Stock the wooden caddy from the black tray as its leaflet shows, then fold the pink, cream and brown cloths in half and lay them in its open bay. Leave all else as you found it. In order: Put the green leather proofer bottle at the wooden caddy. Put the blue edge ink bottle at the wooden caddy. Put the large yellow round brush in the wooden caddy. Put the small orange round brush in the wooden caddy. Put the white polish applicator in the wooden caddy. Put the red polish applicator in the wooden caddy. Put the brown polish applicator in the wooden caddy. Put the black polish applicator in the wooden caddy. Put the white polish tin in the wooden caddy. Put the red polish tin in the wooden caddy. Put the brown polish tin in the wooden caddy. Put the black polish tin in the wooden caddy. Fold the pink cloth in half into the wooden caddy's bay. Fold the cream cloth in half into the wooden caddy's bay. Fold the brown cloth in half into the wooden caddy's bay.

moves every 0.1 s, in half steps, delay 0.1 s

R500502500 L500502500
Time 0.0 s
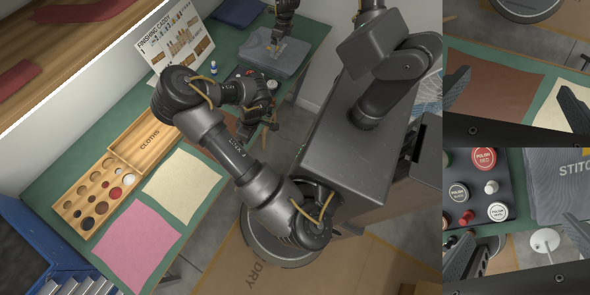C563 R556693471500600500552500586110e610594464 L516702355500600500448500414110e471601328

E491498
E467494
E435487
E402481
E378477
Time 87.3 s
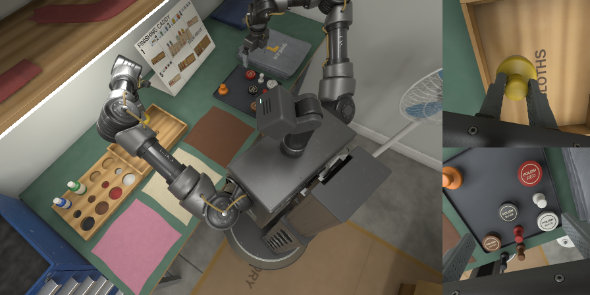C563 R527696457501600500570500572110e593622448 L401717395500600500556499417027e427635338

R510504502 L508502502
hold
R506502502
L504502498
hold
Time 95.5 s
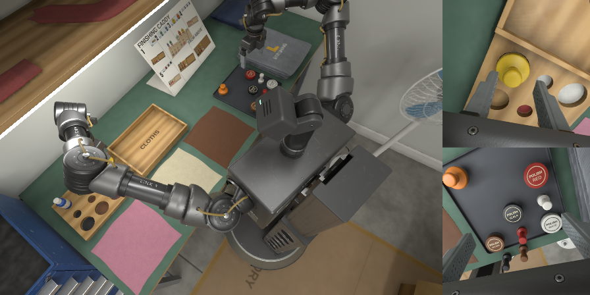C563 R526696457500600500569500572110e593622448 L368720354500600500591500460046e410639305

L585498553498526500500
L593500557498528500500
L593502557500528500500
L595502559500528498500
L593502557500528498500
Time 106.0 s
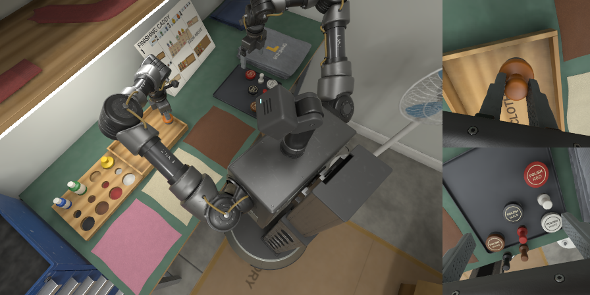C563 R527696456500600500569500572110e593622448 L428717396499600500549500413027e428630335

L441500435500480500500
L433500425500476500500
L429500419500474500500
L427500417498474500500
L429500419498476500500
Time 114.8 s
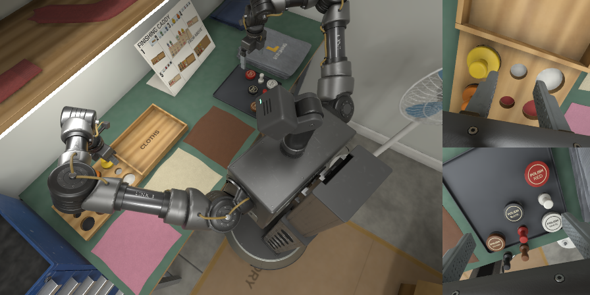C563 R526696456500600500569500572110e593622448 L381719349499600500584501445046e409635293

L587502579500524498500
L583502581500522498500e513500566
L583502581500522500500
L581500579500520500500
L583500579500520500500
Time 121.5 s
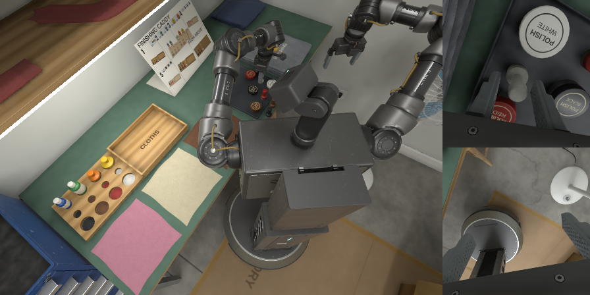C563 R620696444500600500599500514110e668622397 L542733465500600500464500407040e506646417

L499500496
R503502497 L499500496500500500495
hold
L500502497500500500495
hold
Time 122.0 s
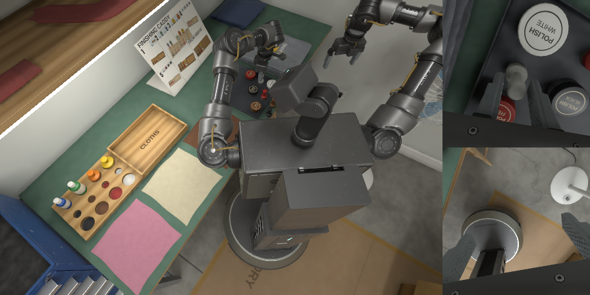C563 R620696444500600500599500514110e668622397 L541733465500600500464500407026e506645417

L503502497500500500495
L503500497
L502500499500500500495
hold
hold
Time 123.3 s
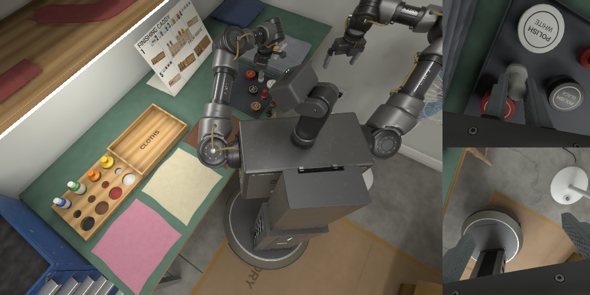C563 R620696444500600500599500514110e668622397 L541728465500600500465500406020e505641415

L480448491500486500500
L480458491498486501500
L483470491498488501500
L492486493
L499496496
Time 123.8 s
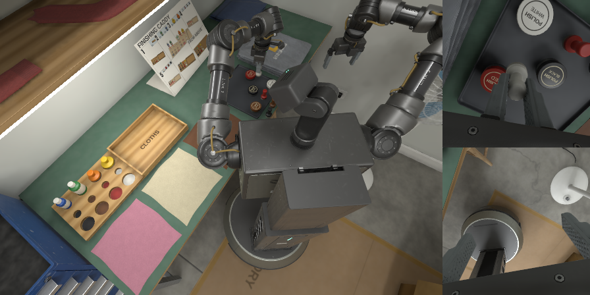C563 R620696444500600500599500514110e668622397 L536717463500600500474500403020e501634413

hold
hold
B500500503
B500500512
B500500525
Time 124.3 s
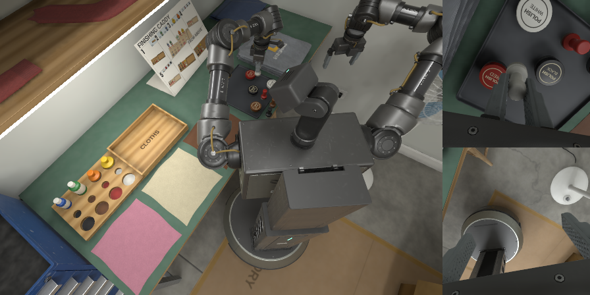C563 R617696446500600500599500517110e667622399 L533717462500600500477499403020e499634413

R499502498 L499502498 B500500537
L496502498 B500500548
R499500498 B500500557
Re461498520 B500500564
L502500496 B501500570
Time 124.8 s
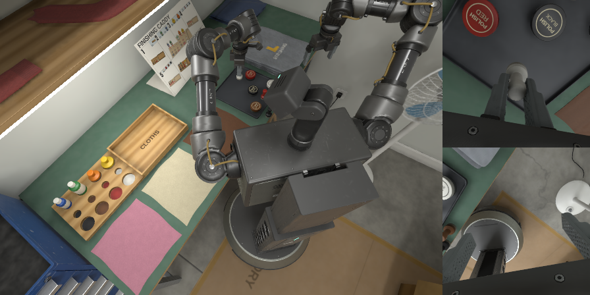C563 R591696454500600500594500534110e648622419 L505717455500600499495499400020e481634399

L501500497 B501500573
R502504499 L501500497500498500500 B500500576
B500500574
B500500572
B500500565
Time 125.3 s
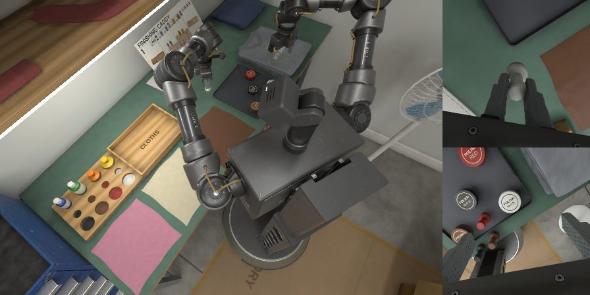C563 R550696459500600500581500559110e615623441 L467717435500600500524500403020e459634375

B500500559
B500500550
B500500539
R506500500 L506500502 B500500527
L508500502500500502500 B500500515
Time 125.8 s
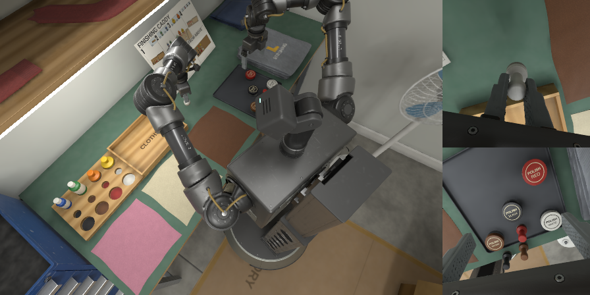C563 R525696455501600500569500572110e592623449 L447717418501600500540500408020e450634357

R510502502e462484488 L508502504
hold
hold
L502500498
hold
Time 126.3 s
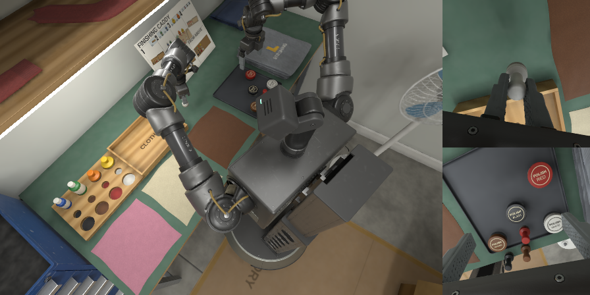C563 R525696455500600500569500573110e591622449 L447717418500600500541500409020e450634357

hold
hold
R504502498 L496500490500498500500
L486502480500494500500
L476502468500490500500
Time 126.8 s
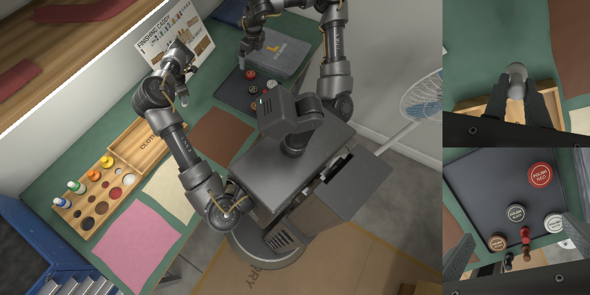C563 R525696455500600500569500573110e591622449 L446717416500600500542500409020e448634355

L468502460500488500500
L458502448500484500500
L450502438500482500500
L442502430500478500500
L436502424498476500500
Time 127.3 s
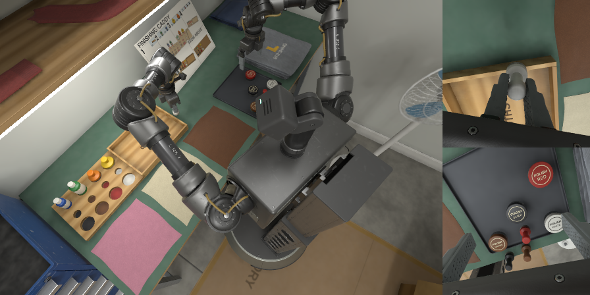C563 R525696455500600500569500573110e591622449 L434717403500600500554500416020e434633343

R504502500 L434504422498476500500e434500420
L436504422498476500500e442494418
L438502424500476500500e446498418
L436502424500476500500
L434502422500476500500
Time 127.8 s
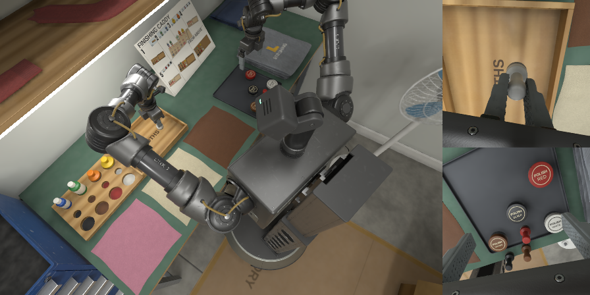C563 R525696455500600500569500573110e591622449 L417718384500600500571500429020e422630325

L434502422500476500500
L436502422498476500500
L438502424498476500500
L438502424500476500500
L436502424500476502500
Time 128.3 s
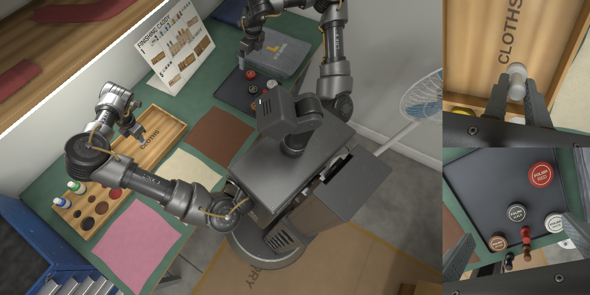C563 R525696455500600500569500573110e591622449 L398718363500600500585500447020e413632306

L438502426500476502500
L442504430500476500500
L446510434500478500500
L448514442498480500500e486524466
L454518450498482500500e488524478
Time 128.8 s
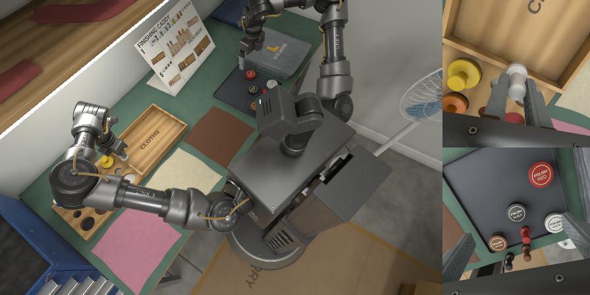C563 R525696455500600500569500573110e591622449 L384720348500600500593500463020e409635292

L462520462500484500500e488526486
L472518472500488502500
L482514478500490502500
L494508488
hold
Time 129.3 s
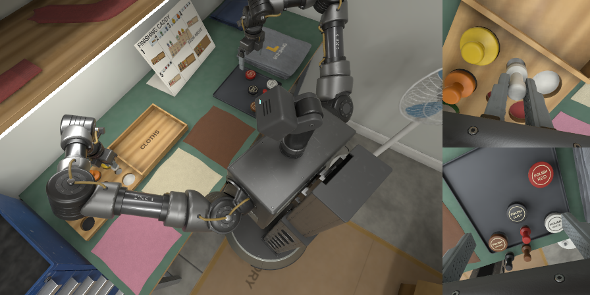C563 R525696455500600500569500573110e591622449 L376723341500600500596500473020e408638288

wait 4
L508500500
hold
hold
hold
L506504500
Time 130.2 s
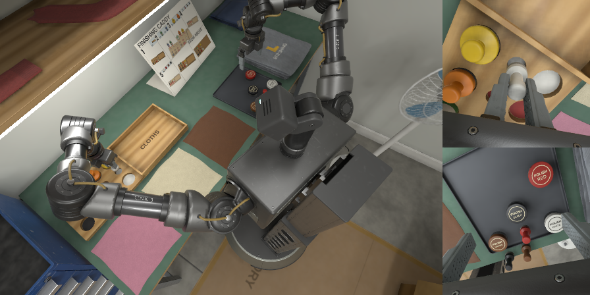C563 R525696455500600500569500573110e591622449 L376723341500600500596500472020e408638288

L506508500
L508510500
L508510500
L506510500
L504512500
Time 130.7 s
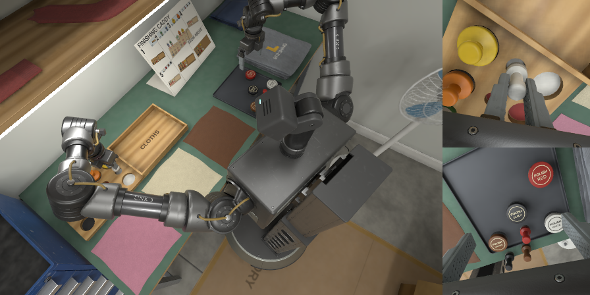C563 R525696455500600500569500573110e591622449 L377725341500600500596500472020e407639288

L504512500
L506512500
L506512500
L506512500
L506512500
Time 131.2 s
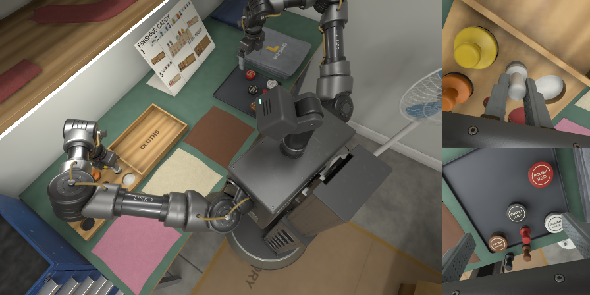C563 R525696455500600500569500573110e591622449 L376728341500600500596500472020e407640288

L506510500
L506510500
L506512500
R504502498 L506500498
hold
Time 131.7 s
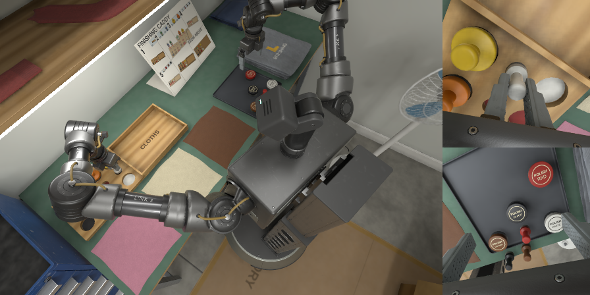C563 R525696455500600500569500573110e591622449 L376730341499600500596501473020e406641288

hold
hold
L506498500
hold
hold
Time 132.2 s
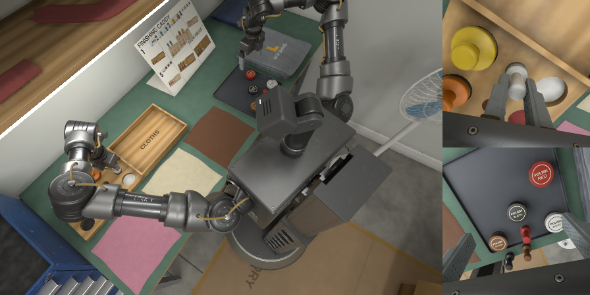C563 R525696455500600500569500573110e591622449 L376730341500600500596500472020e407641288

L506504502
L506508502
R504502500 L508510500
R504502498 L504500498
L506500500
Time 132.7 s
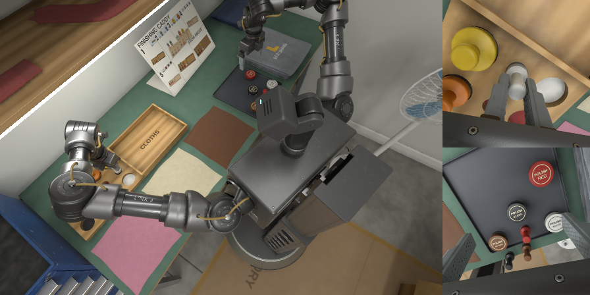C563 R525696455500600500569500573110e591622449 L376730341499600500596501473020e406641288

R502502500
hold
hold
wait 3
L506500498500500498500
hold
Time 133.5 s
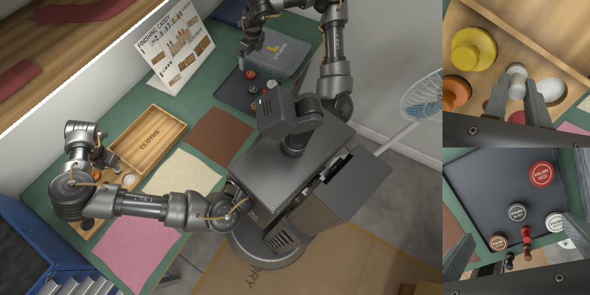C563 R525696455500600500569500573110e591622449 L376730341500600500596500472020e406641288

hold
L506504500
L506508500
L506510500
L506514500
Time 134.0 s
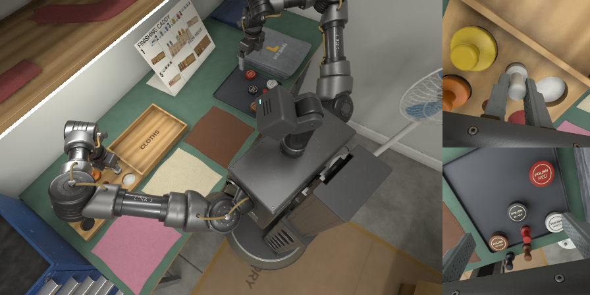C563 R525696455500600500569500573110e591622449 L376730341500600500596500472020e406642288

L506512500
L506510500
L506510500
L506510500
L506510500
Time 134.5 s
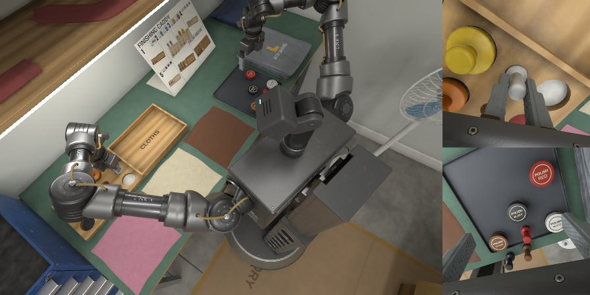C563 R525696455500600500569500573110e591622449 L376732341500600500596500472020e406643288

R502504498 L504500500
hold
R502502500
hold
hold
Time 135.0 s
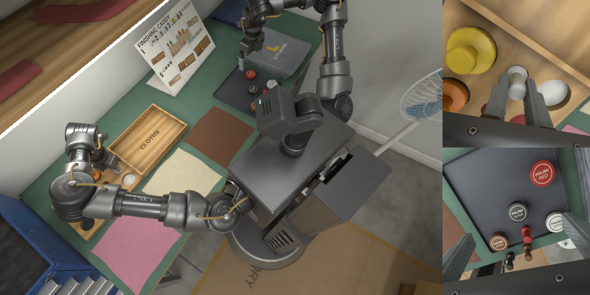C563 R525696454500600500569500573110e591622449 L376732341501600500596499472020e406643288

hold
L508500500500500500516
hold
hold
hold
hold
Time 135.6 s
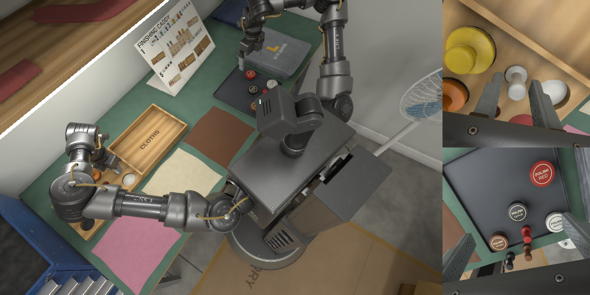C563 R524696454500600500569500573110e591622449 L376732341500600500596500472036e406643288

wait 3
L504490500
L504476500
L506458500
L512450504
L530456518498506500500
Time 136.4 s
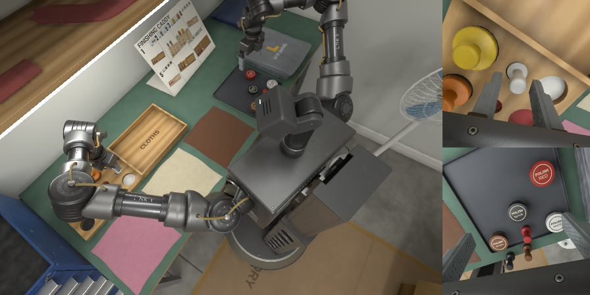C563 R524697454500600500569500573110e591622449 L376727341500600500596500472036e407639288

L552472534498514500500
L574488548500522500500
L588496556500526500500
L594500560500526500500
L594500562500526500500
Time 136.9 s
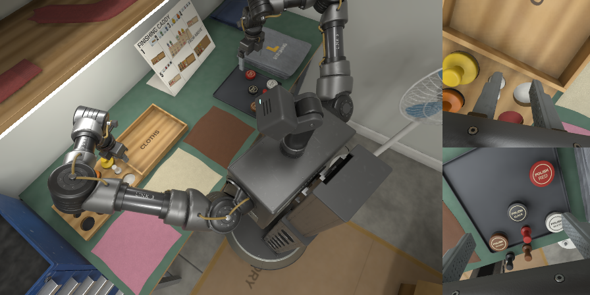C563 R524696454500600500569500573110e591622449 L391721351500600500591500458036e409635295

L594498562500526498500e510496552
L594498560500526498500
L594498560500526500500
L594500560500526500503
L592500560500528500500
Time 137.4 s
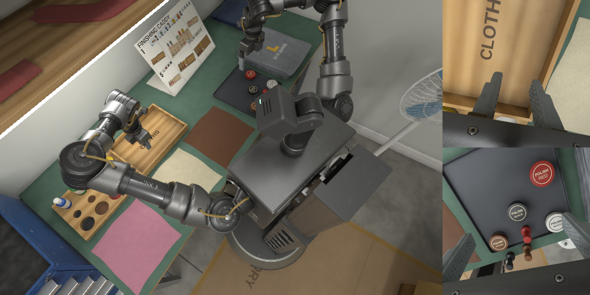C563 R525696454500600500569500573110e591622449 L415721368500600500577500437036e414632310

L592500562500528498500
L592498560500526498500
L592498560500526500500e530500558
L594498560500526500500e534498560
L594498562500526500500e536500558
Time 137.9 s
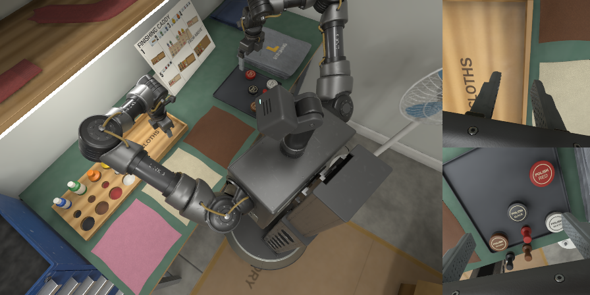C563 R524697454500600500569500573110e591622449 L435721381500600499562500422039e424630328

L594500560500526500500
L590500560500526500500
L592500562500528500500
L590500560500526500500
L586500556500524500500
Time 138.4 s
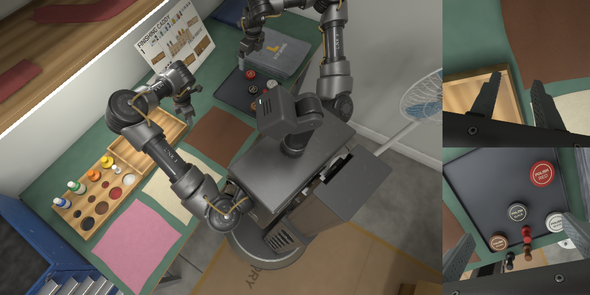C563 R524697454500600500569500573110e591622449 L458720396500600499543499410039e440630347

L580498552502522500500
L568500546502520500500
L558500538500518500500
L544500528500514500500
L532500520500508500500
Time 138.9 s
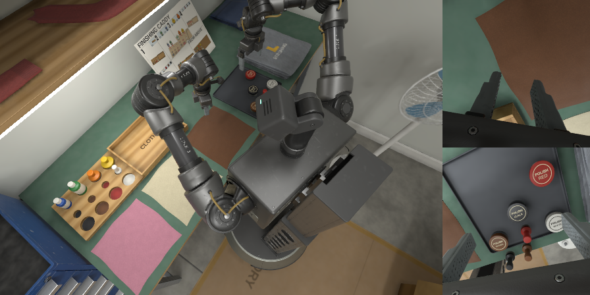C563 R524697454500600500569500573110e591622449 L476720408499600499525499403039e454630357

L518502512
L508502504
hold
hold
hold
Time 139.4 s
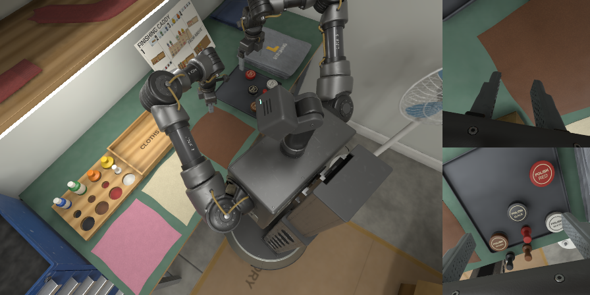C563 R524697454500600500569500573110e591622449 L478720410500600499524499403039e456631358

L504500500500502500500
hold
B500500493
B500500481
B500500467
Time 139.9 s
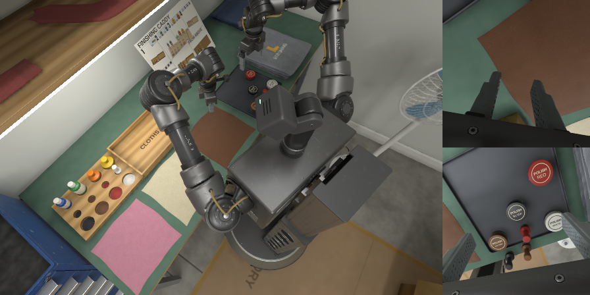C563 R527696455501600500570500571110e594622448 L480720411500600499521499402039e457631361

R510502502 L508502504 B500500455
B500500445
B500500437
B500500431
B500500427
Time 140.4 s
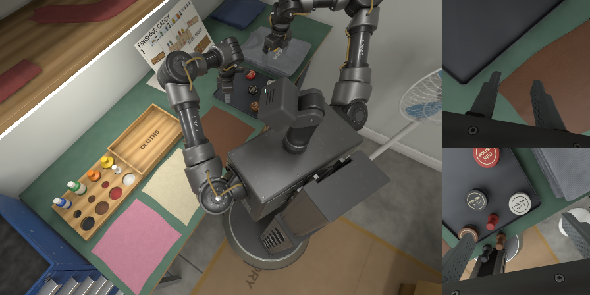C563 R559696458500600500584500554110e623622436 L503720426500600499499499400039e470631381

R506502499 L504500501 B500500425
B500500427
B500500432
B500500438
L499500498 B500500448
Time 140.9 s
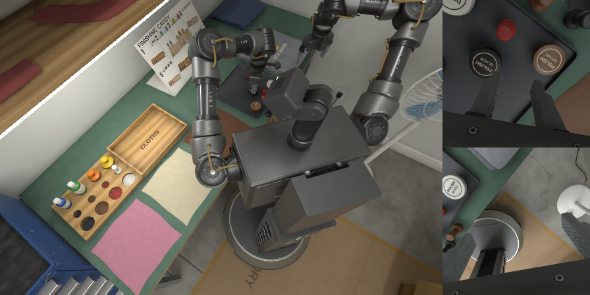C563 R598697452500600500595500530110e653622414 L535720436499600499473499404039e491631401

B500500460
R499500498 B500500471
B500500485
R500502500 L499502498
hold
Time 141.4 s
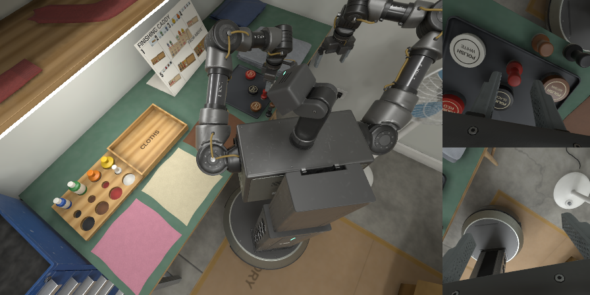C563 R610696447500600500598500521110e662622405 L547720437499600499464499407039e499631407

hold
R503502498
L504500499
hold
hold
